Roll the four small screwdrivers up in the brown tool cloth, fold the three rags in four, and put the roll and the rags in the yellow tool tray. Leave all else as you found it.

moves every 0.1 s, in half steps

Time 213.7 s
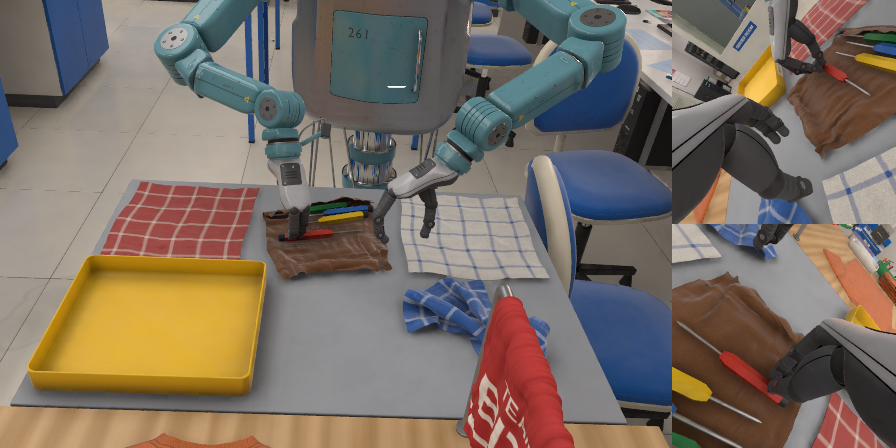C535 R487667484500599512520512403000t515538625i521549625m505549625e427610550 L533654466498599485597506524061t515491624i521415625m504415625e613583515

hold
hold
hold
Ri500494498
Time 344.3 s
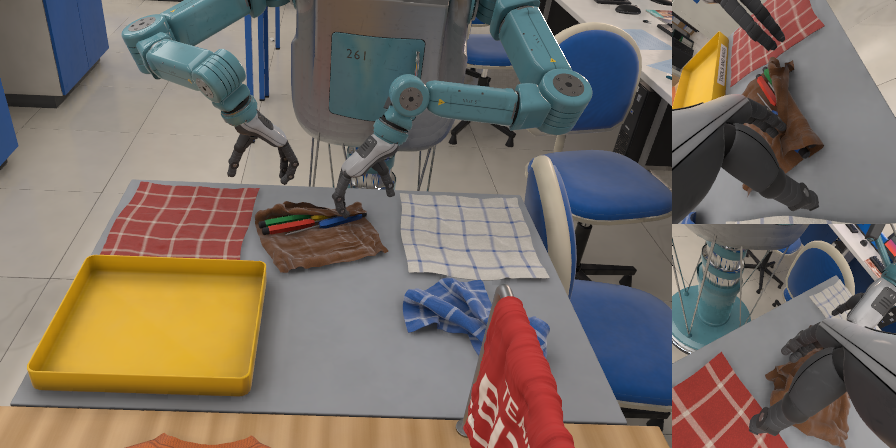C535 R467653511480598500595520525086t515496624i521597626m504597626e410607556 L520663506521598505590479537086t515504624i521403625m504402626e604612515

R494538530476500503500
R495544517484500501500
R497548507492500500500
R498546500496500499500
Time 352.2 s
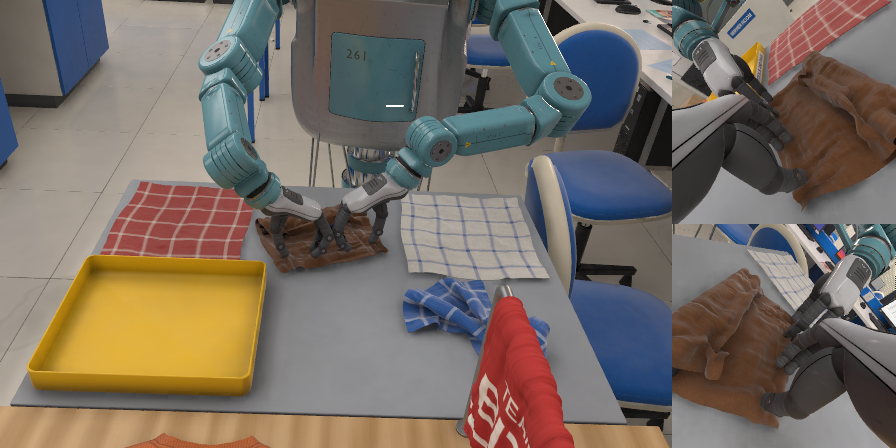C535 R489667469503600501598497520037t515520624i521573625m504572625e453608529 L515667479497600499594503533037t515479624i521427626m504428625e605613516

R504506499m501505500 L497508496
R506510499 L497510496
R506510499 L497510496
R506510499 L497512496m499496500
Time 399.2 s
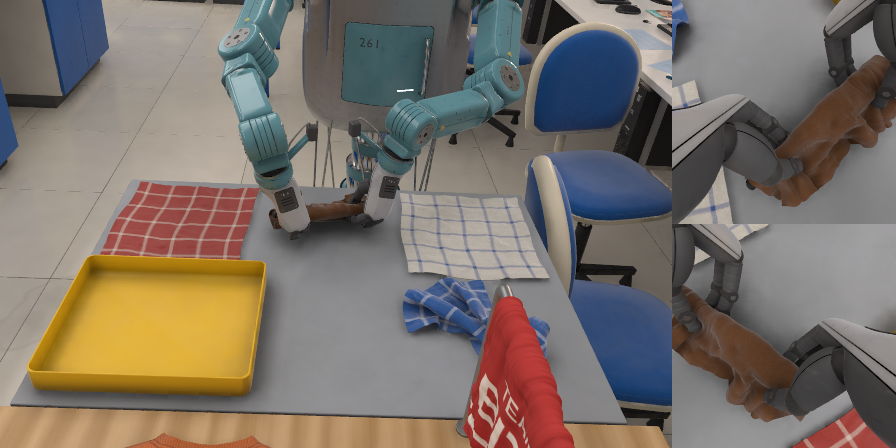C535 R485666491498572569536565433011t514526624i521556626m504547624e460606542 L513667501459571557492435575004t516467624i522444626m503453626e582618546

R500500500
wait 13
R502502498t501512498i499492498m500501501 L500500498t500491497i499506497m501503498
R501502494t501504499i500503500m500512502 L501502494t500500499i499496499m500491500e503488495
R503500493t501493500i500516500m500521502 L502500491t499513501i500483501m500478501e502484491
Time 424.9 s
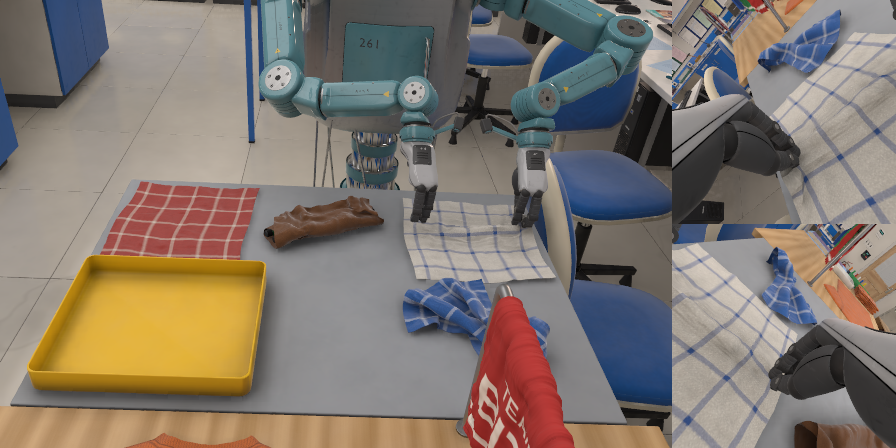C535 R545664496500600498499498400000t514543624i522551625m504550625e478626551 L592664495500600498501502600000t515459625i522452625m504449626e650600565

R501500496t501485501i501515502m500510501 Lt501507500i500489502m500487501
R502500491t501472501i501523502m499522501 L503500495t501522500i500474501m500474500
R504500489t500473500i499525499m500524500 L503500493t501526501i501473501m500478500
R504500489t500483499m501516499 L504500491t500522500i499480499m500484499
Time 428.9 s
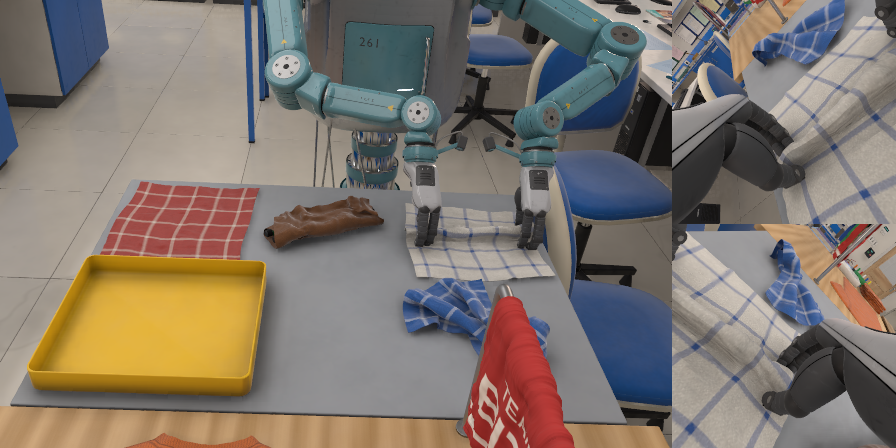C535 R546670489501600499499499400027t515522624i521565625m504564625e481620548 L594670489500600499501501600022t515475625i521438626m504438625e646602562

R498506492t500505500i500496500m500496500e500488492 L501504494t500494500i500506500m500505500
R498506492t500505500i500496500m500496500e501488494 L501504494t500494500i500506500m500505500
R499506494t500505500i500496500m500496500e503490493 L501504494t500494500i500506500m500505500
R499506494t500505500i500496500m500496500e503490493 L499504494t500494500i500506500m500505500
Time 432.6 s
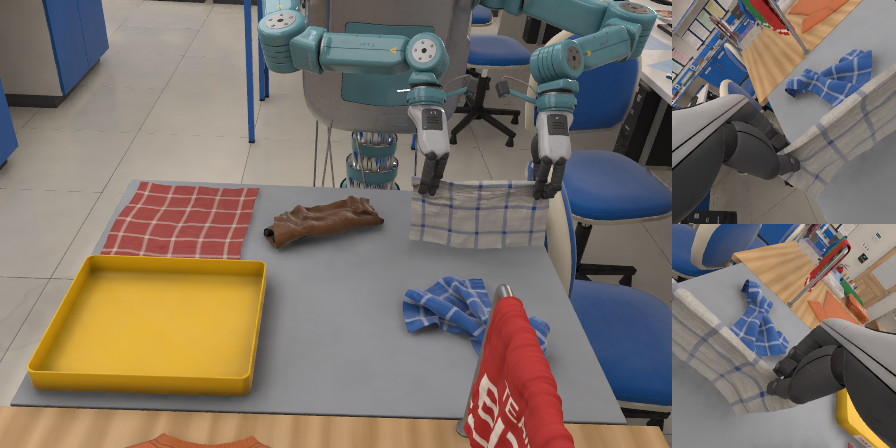C535 R544639482501600499499499400000t515537625i521550626m503548626e478597539 L592639481500600499501501600000t514463625i518450625m503452625e645590558

hold
hold
hold
hold
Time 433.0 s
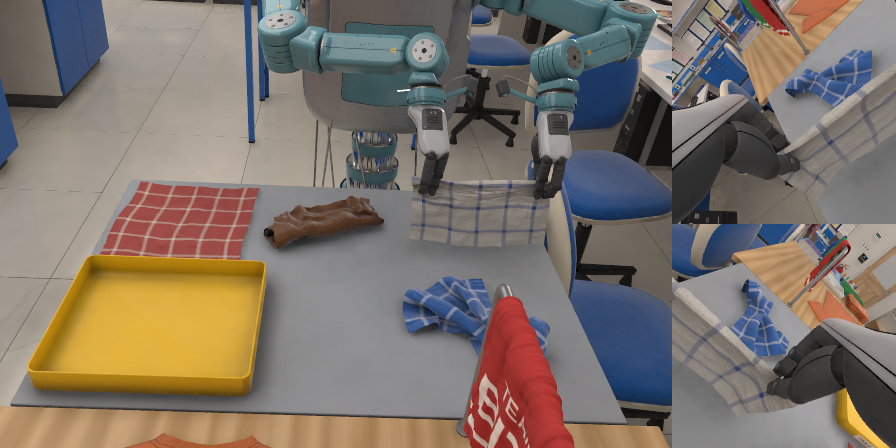C535 R544639482501600499499499400000t515537625i521550626m503548626e478597539 L592639481500600499501501600000t514463625i518450625m503452625e645590558

hold
hold
hold
hold
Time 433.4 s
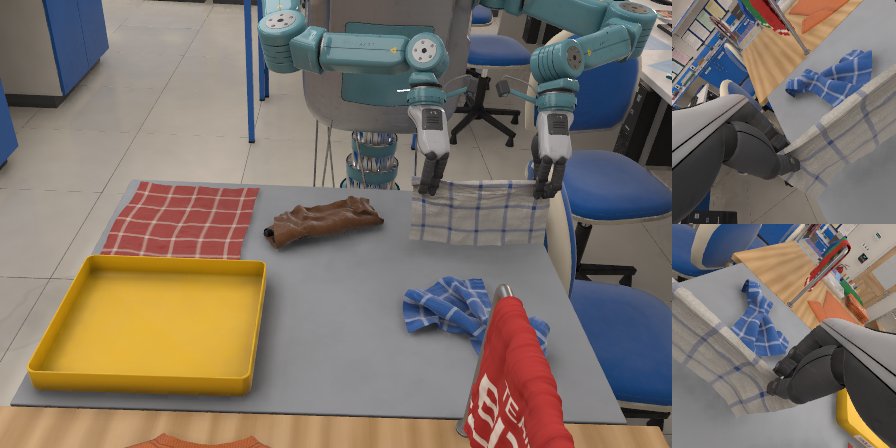C535 R544639482501600499499499400000t515537625i521550626m503548626e478597539 L592639481500600499501501600000t514463625i518450625m503452625e645590558

hold
hold
hold
hold
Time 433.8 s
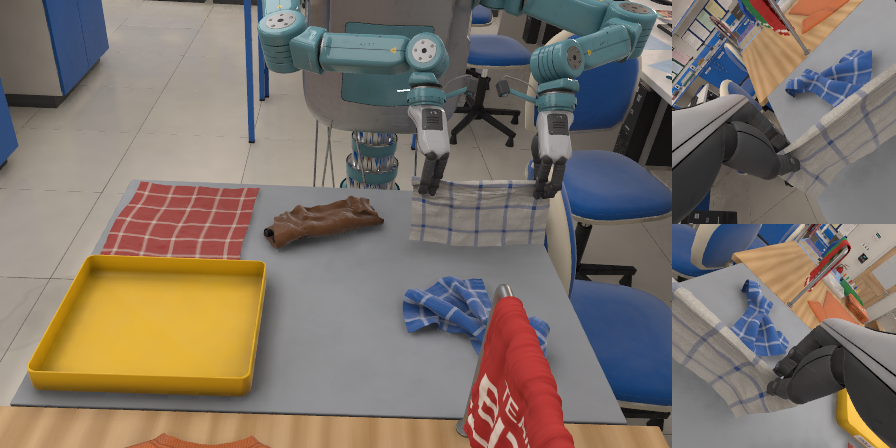C535 R544639482501600499499499400000t515537625i521550626m503548626e478597539 L592639481500600499501501600000t514463625i518450625m503452625e645590558

hold
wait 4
R498506502 L500508502
R498512509 L499514506
R496520513498500500500 L500520512498500500500
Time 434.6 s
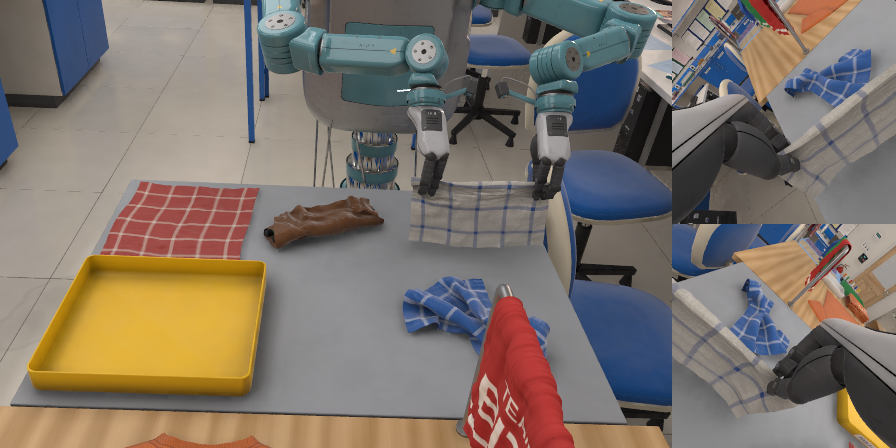C535 R544640483501600499499499400000t515537625i521550626m503548626e477598539 L592640482500600499501501600000t514463625i518450625m503452625e645590558

R497522517494500501500 L499522516494500501500
R498524523492500502500 L500524522492500500500e516506517
R499524527490500500500 L501526526490500500500
R497524529488500500500 L501524528488500500500
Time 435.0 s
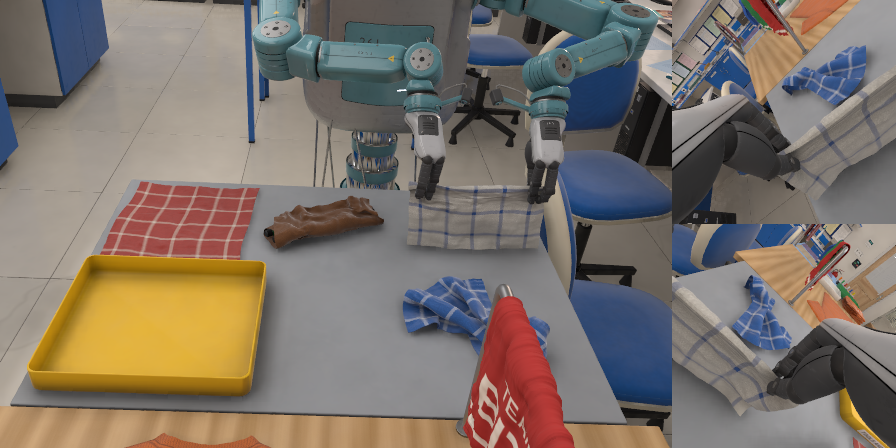C535 R544645487500600493499493400000t515537625i521550626m503548626e474602540 L592645486500600493501507600000t513463625i518450625m503452625e648592561

R500522531486500501500 L502524532486500501500
R502522530484500501500 L502524532484500501500
R500522531484502501500e491514504 L504524532484500501500
R500524531484500501500 L502524532484500499500
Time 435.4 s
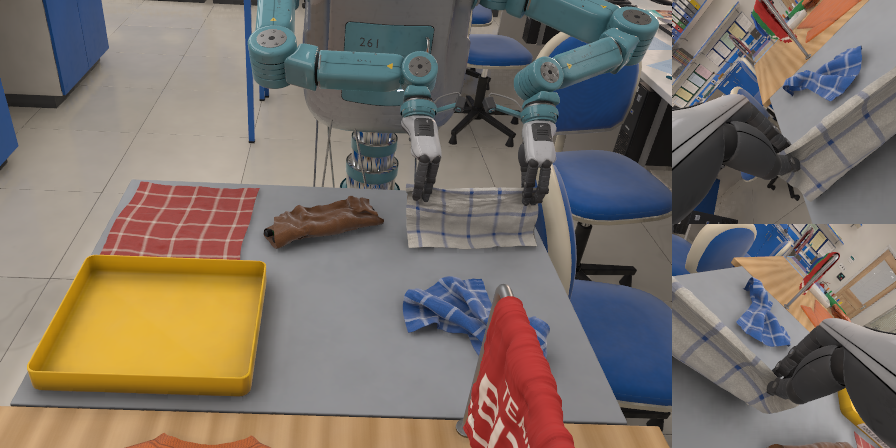C535 R544650493500598482499482402000t515537625i521550626m503548625e472606541 L592649492500598482501518598000t514463625i518450625m503452625e652596567

R499522529484500501500 L502524530484500499500
R500524531486500501500 L502526530484500501500
R500524531484500501500 L502526530484500501500i502513495
R499524529484500501500 L502526530484500501500
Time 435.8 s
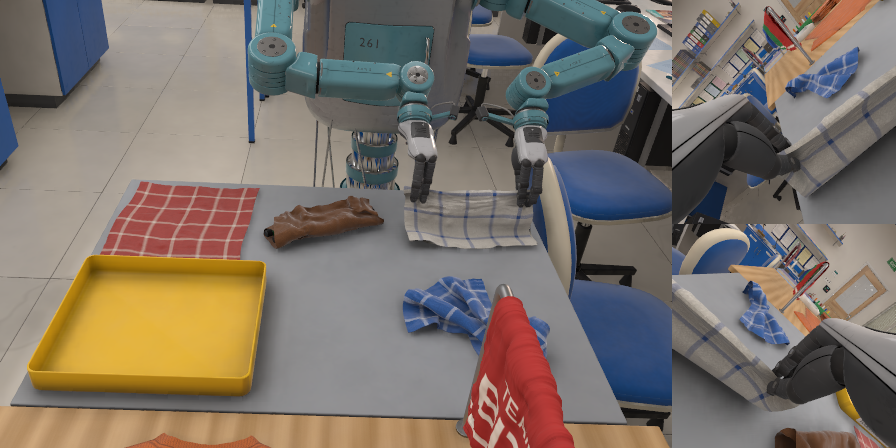C535 R544654499500595470499470405000t515536625i521550626m503548625e471610543 L592654498500596470501530596000t514463625i519450625m503452625e655600572

R499526527484500501500 L502528530482502499500
R501526526482500499500 L501528528482502499500
R501528528482500499500 L501528528482500501500
R501528526482500501500 L501528526482500501500
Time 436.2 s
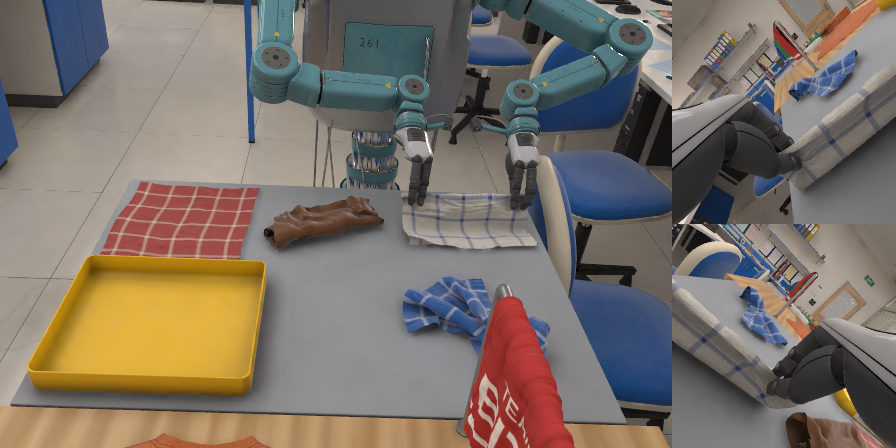C535 R544659503500591459499459409000t515536625i521550626m503548625e472616545 L592659503500591459502541591000t516463625i523451625m503453625e656605577

R501528526482500501500e512518510 L501528526482500501500e501520514
R500526522484500501500 L501526524484500501500
R498524521486500501500 L500524522486500501500
R499522518488500500500 L501522518488500500500
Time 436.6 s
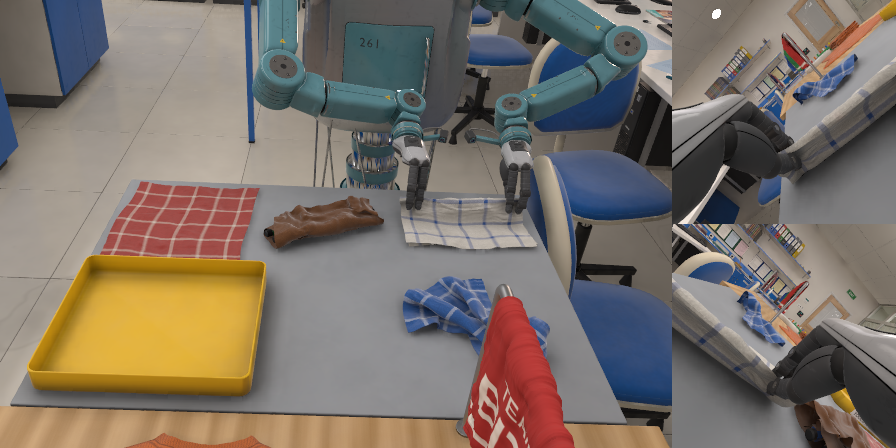C535 R544665509500585447499447415000t515536625i521550626m503548625e474620547 L592665508499585447501553585000t516463625i523451625m503453625e656609580

R501518514490500500500 L501518514490500500500
R500514510494500501500 L500514510494500499500
R499508506496500501500 L501508506496500499500
L500504502
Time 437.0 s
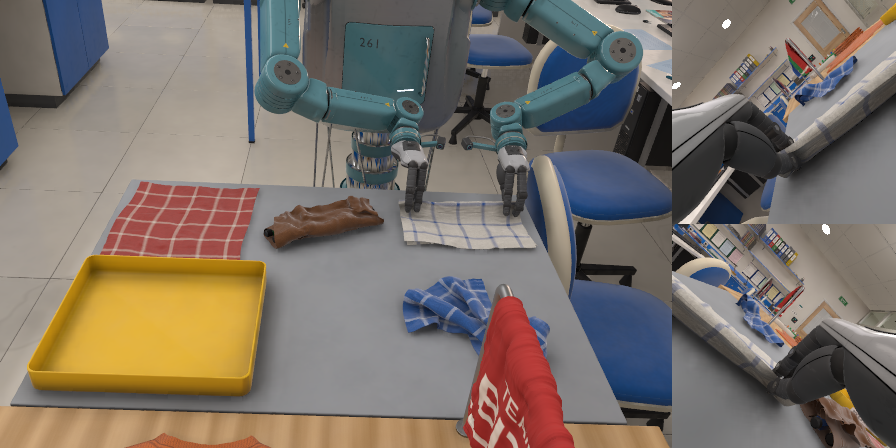C535 R544668511500582442499442418000t515536625i521550626m503548625e475623549 L592668510499582442501558582000t516463625i523451625m503453625e656612582

hold
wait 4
R498502498
hold
hold
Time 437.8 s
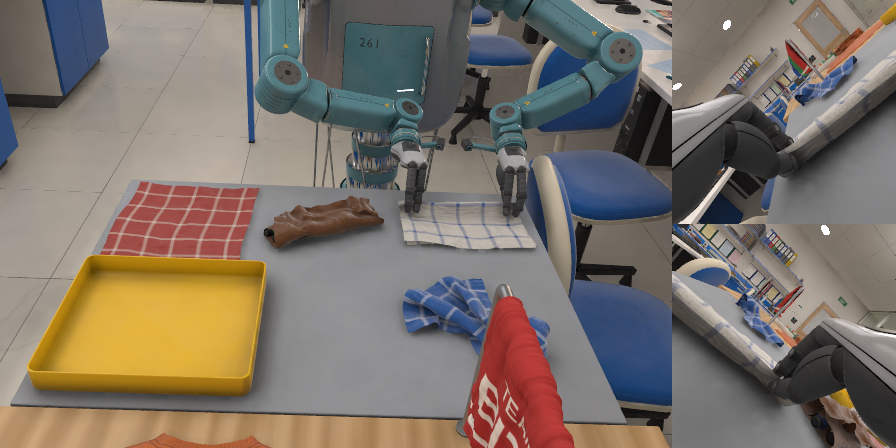C535 R544668511499581442499442419000t515536625i521550626m503548625e475623549 L592668510499582442501558582000t516463625i523451625m503453625e655612582

R500500500
hold
Ri499488495m501496497 Lt501480493i497511495
R500498500t501512496i500496498m501503499 Lt500489495i498503498m501497499
R500498500504500499500t500496499i501512501m500517501 L500498502504500499500t500505499i500487501m500483501
R498496502508500498500t500485499i501521501m500521501 L500496502506500501500t500517499i500479501m500478501
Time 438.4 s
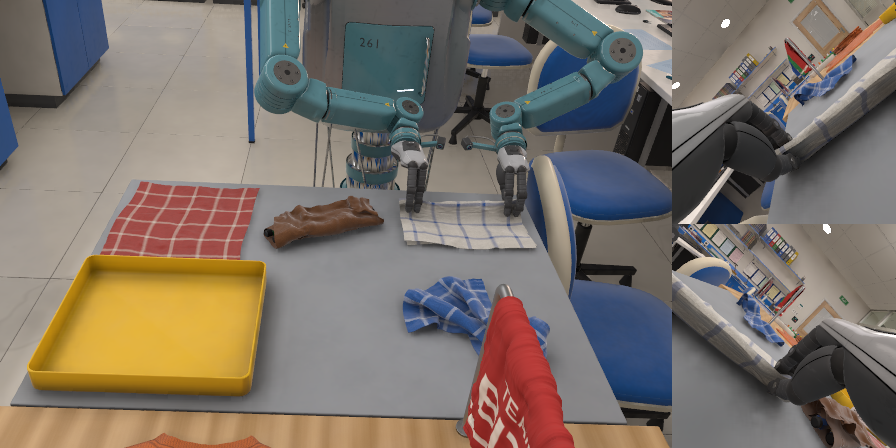C535 R544668511500582443499443418001t515537625i521552626m504553625e475623549 L592668511500582443502557582000t515462624i522448626m504447625e656612582

R498496502508500500500t500481499i500523499m501516499 L500494502508500500500t500520500i499477500m500484500
R501494504510500500500t500486500m501512500 L501496504512500500500t499514500i499485499m501488499
R501496506514500499500i500506499 L501496506514500499500i499494499m501493500
R501496514518500499500t500496501e497492494 L498496513516500501500
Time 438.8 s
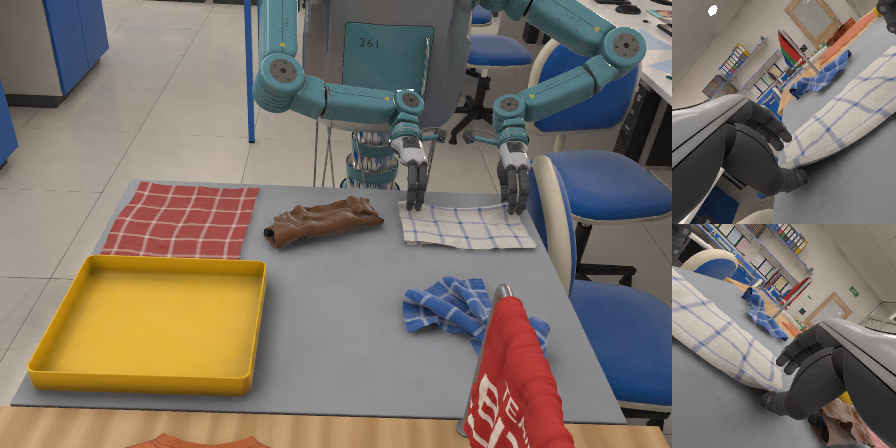C535 R544667512500587451499451413038t515520624i521574625m504573626e473622549 L592667512500587451501549587039t515480624i521426625m504427625e656610581

R502494520520500500500 L500494520520500500500
R502488520522500500500t500499500 L500486520522500500500
R501482518522500500500t500501500 L501482518524500499500
R500476510522500500500 L500478510522500498500
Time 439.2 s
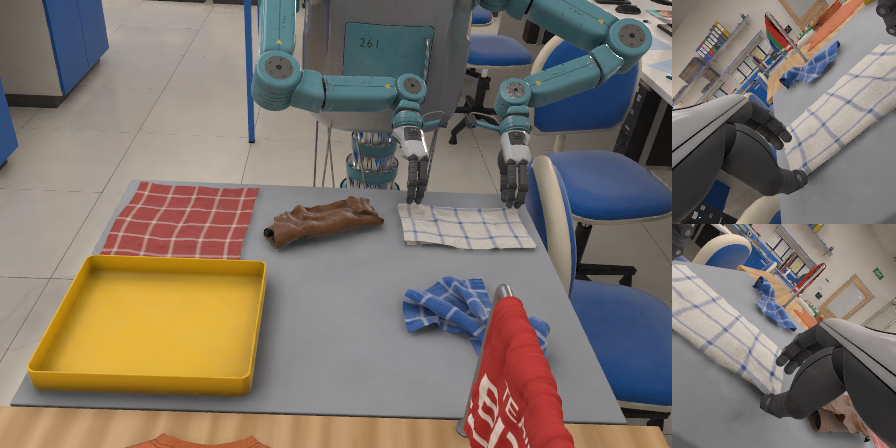C535 R544665517500594466499466406040t515519625i521574625m504574626e472620547 L592664517500594467501533594040t515481624i521426625m505426625e658605582

R499474504520500500500 L501474504520500498500
R500474500518500501500 L500472498518500501500
R500474498516500499500 L500472498516500501500
R501472496512500500500 L499474496514500499500
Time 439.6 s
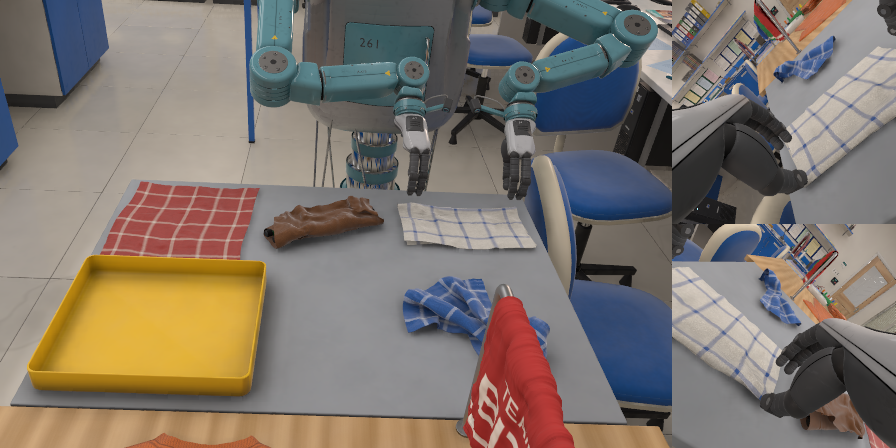C535 R544659518500598479499479402039t515519625i521574625m504574626e471618546 L592659517500598479502521598040t515481624i521426625m505426625e659601580

R499474496510500500500e500480490 L499476496512500500500
R499478496508500500500 L499478496508500500500
R499482496506500499500 L502480498506500499500e501482494
R502486498504500499500 L502486498504500499500
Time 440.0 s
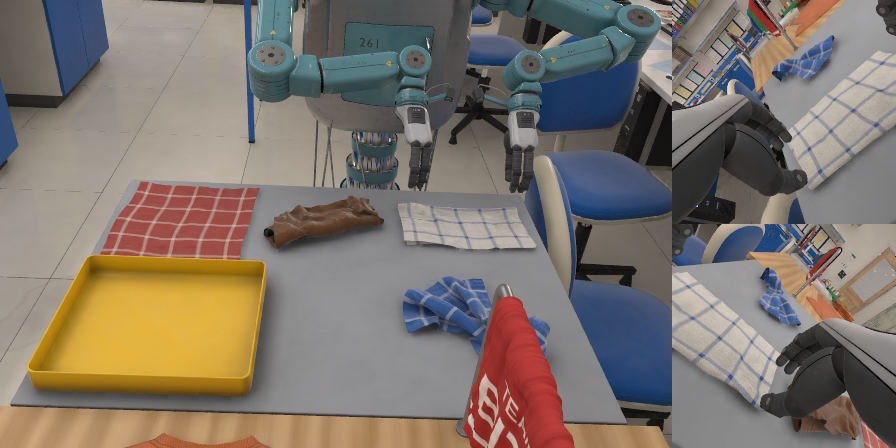C535 R544654517500599484499484401039t515519625i521574625m504574626e471614544 L592654517500599485502515599040t515481624i521426625m505426625e659597579

R500492498 L500492498
R500496500
R500498500
R500500500502500500500
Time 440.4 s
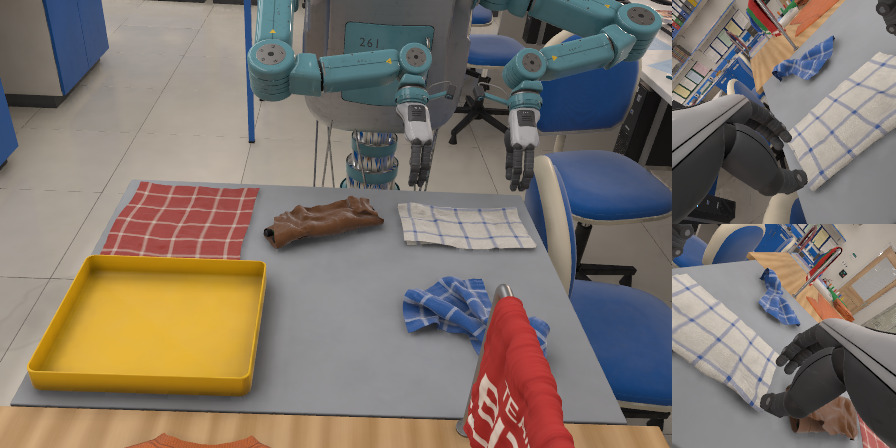C535 R544654517500599485499485401039t515519625i521574625m504574626e471614544 L592654516500599485502515599040t515481624i521426625m505426625e659597578

hold
hold
R502500498500494502500t500498500i500502500m500503500 L505494495502500500500
R505500495500488502500t500494500i500506500m500507500 L508488490
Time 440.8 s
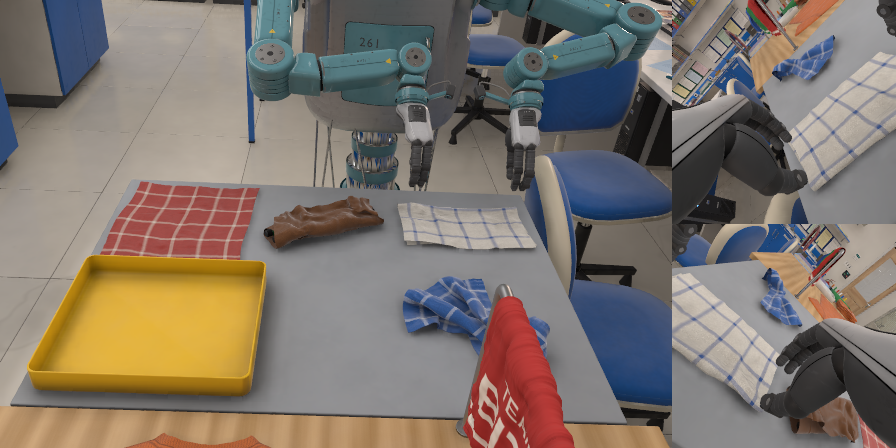C535 R544654517500599486502486401042t515518625i521575625m504575626e471614544 L593653516500599486502514599040t515481624i521426625m505426625e659596578

R507500493502480502500i500506500 L513482485504500499500
R508500490505474503500 L517478482506500501500
R510498490505470503500 L521474480506500501500
R512498490503468504500 L523472479506500501500
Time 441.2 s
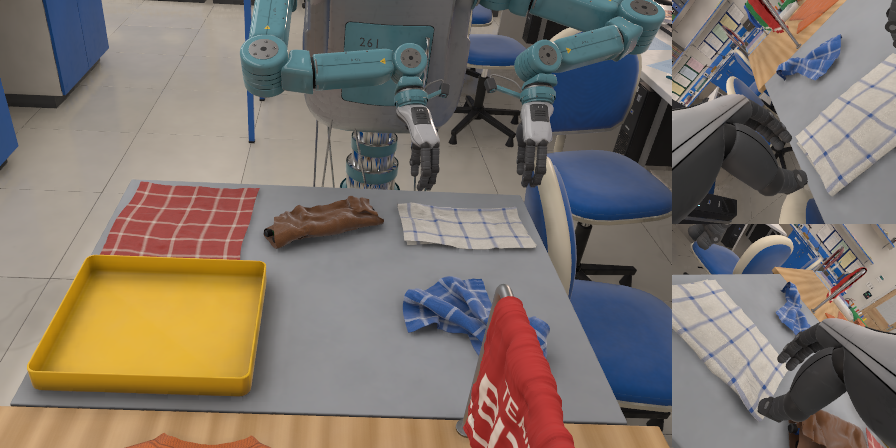C535 R546654515500599488518488402051t515514625i521580625m504580626e468611543 L596649513500599489502511599040t515481624i521426625m505426625e660593579

R512500488505466503500 L524472477506500499500
R514500487504466501500e482480493 L524472477506500499500
R514500487504466501500 L522472477506500501500
R514500489503466504500 L521476480506500501500
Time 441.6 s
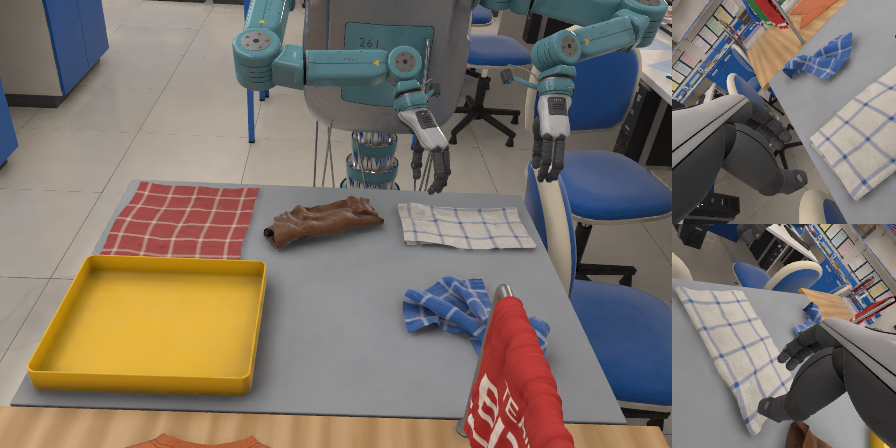C535 R549654512500600491545492411052t515514625i521580625m504581626e464608542 L602642508500600495502505600040t515481624i521426625m505426625e661590580

R516498489502466502500 L515480483506500499500
R516500489504466501500 L514482487504500499500
R516500487504466501500 L510488490
R516500487502466502500 L507492493502500500500
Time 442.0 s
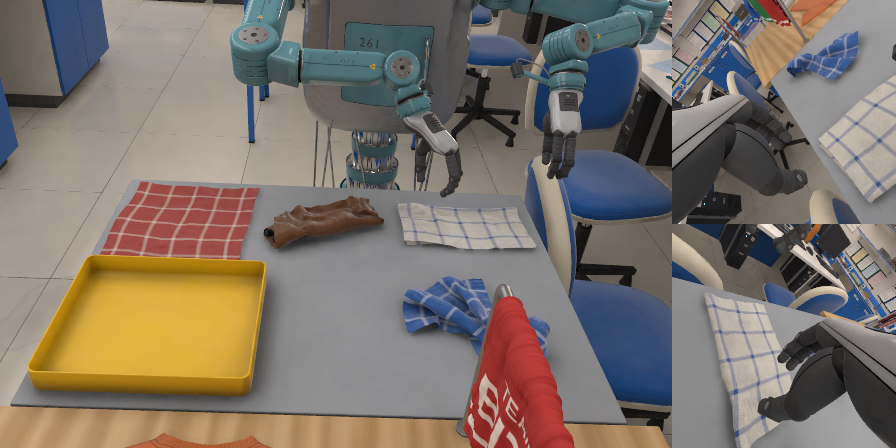C535 R552654510500600493564495423052t515514625i521580625m504581626e463605541 L604639505500600497502503600040t515481624i521426625m505426625e661589579

R516502487502466502500
R518504486502466502500
R518506488502466502500 L500500500
R518508488502466502500e515484495
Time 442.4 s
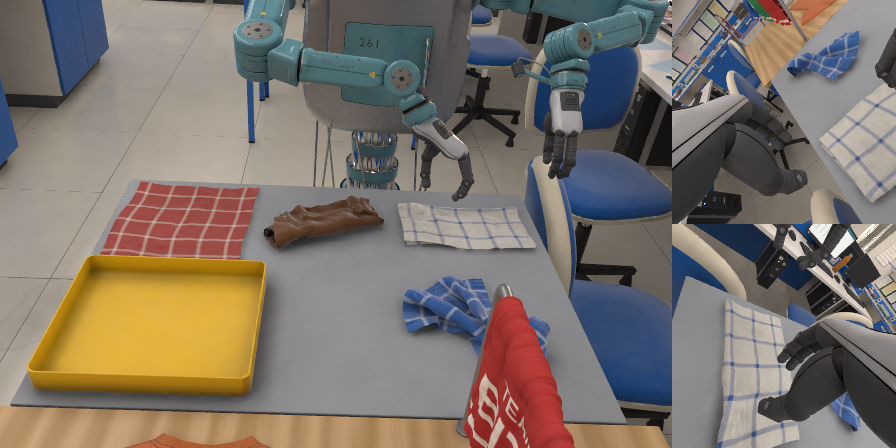C535 R557655507500600496583497445052t515514625i521580625m504581626e465603540 L605639505500600498502502600040t515481624i521426625m505426625e661588579

R520510486502466502500
R520510486502466500500
R520514488502464500500
R522514486502464500500
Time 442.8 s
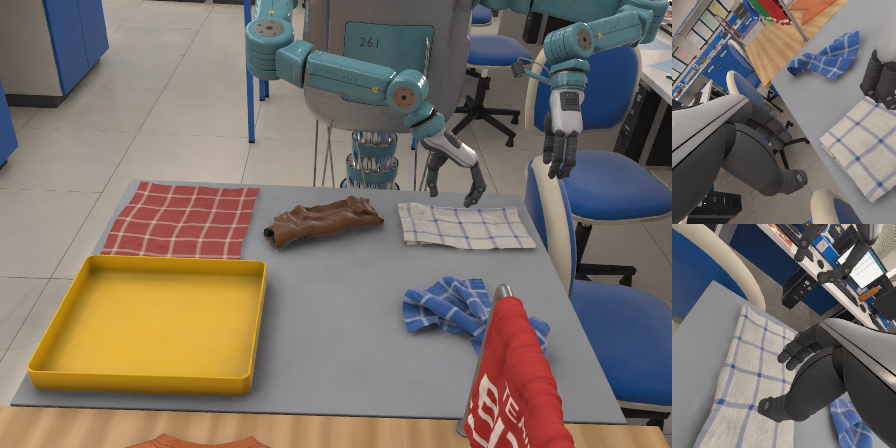C535 R561657505501600498595498468052t515514625i521580625m504581626e470601540 L605639505500600498502502600040t515481624i521426625m505426625e661588579

R522516486502466502500
R522516486502466502500
R524518485502464500500
R522518488500468500500
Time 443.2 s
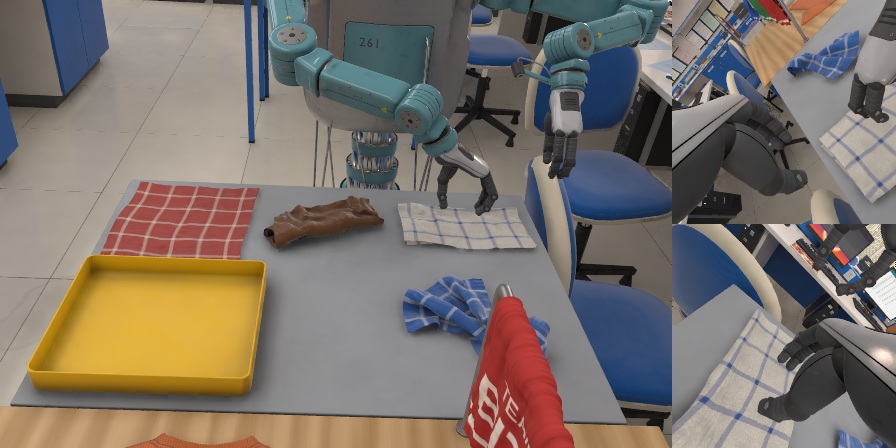C535 R566661502501600500600499493052t515514625i521580625m504581626e482604541 L605639505500600498502502600040t515481624i521426625m505426625e661588579

R515520493500480500500
R507522497
R503522495
R504522497
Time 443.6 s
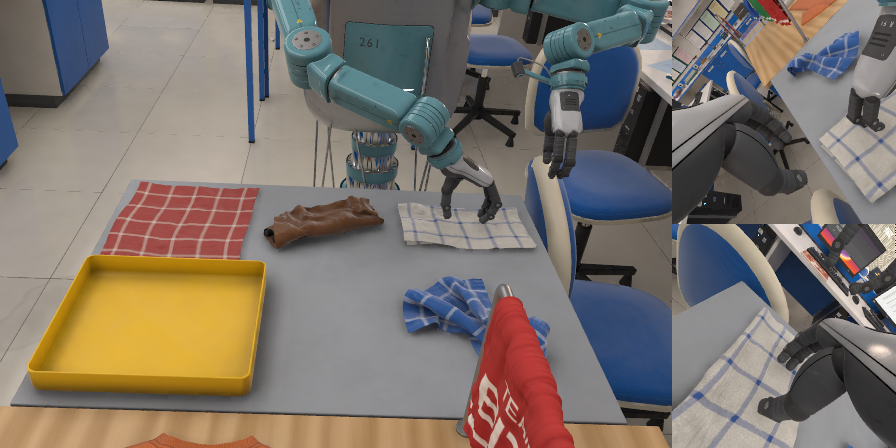C535 R568665501501600500600499498052t515514625i521580625m504581626e489606543 L604639505500600498502502600040t515481624i521426625m505426625e661588579

R504522497
R502520500
R500516500
R500514500
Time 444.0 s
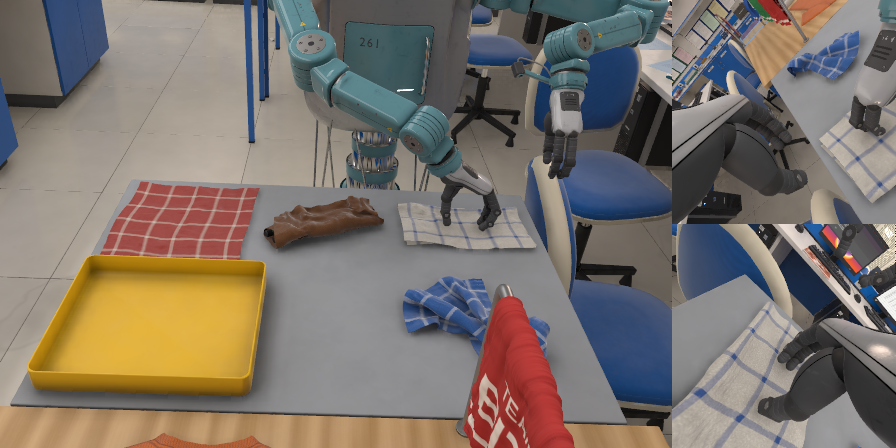C535 R568669501501600500600499498052t515514625i521580625m504581626e491608544 L605639505500600498502502600040t515481624i521426625m505426625e661588579

R500510500
R500508498
hold
hold
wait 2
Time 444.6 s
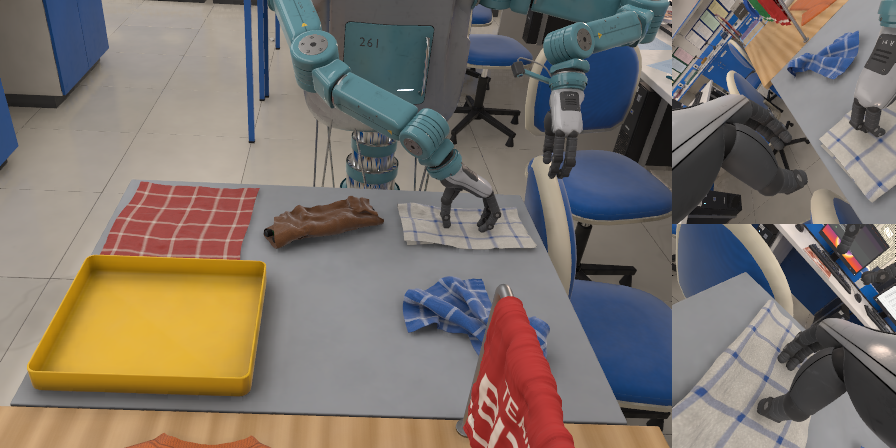C535 R568670500501600500600499498052t515513625i521580625m504580625e492609545 L605639505500600498502502600040t515481624i521426625m505426625e661588579

R502504500t500505500i500497501m500497500
R504504499t500507500i500495500m500495500
R504504501i500495500m500495500
R504504501t500505500i500494500m500495500
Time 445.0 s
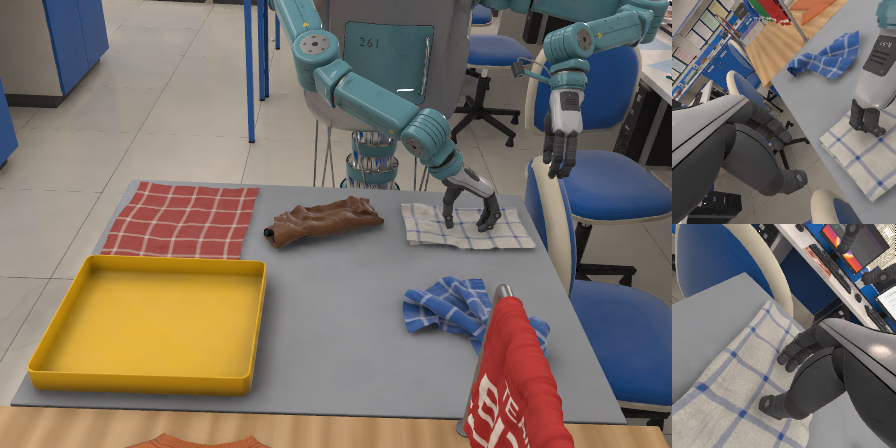C535 R569670500501600500600499498044t515517625i521576625m504576625e493608545 L605639505500600498502502600040t515481624i521426625m505426625e661588579

R506504501t500505500i500495500m500495500
R506504499i500494500m500495500
R506504499t500505500i500494500m500495500
R506504501t500505500i500494500m500495500
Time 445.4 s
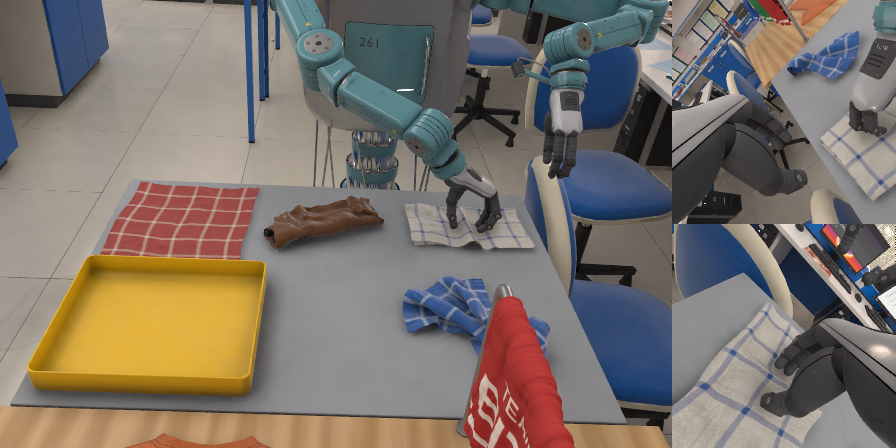C535 R570670500501600500600499498034t515521625i521569626m504570625e495608546 L605639505500600498502502600040t515481624i521426625m505426625e661588579

R506504501t500506500i500494500m500495500
R506504499t500506500i500494500m500495500
R504504499t500507500i500494500m500495500
R506504501t500507500i500494500m500495500
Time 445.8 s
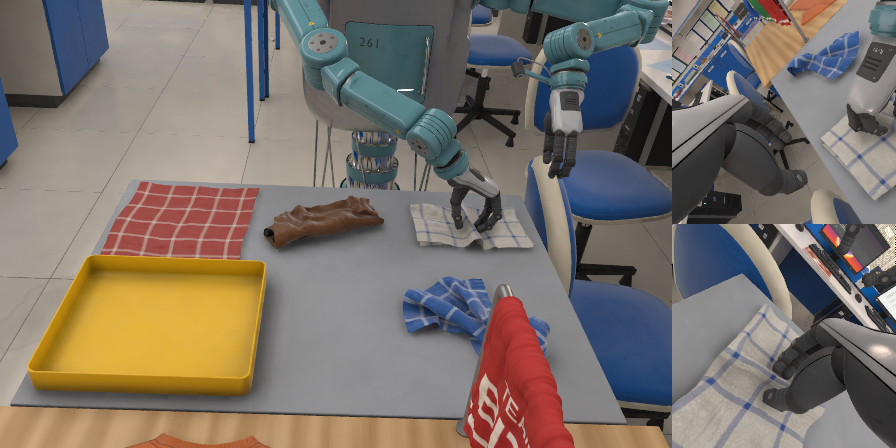C535 R571670500501600500600499498022t515526625i521562626m504564625e497608546 L605639505500600498502502600040t515481624i521426625m505426625e661588579

R506504501t500507500i500493500m500495500
R506504501t500507500i500493500m500495500
R506504499t501507499i500493499m500495500
R506504499t501508499i500493499m500495500
